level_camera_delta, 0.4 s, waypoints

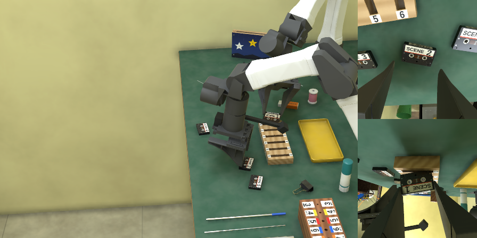R 233 1025 1450, -15 68 -72, 98 22 0, 49. L 131 1045 1277, -13 99 5, -31 0 -95, 68. Camera 1079, -3 58 81, 100 4 0

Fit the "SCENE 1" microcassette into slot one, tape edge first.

R501502497510499496495 L500500500500500500500
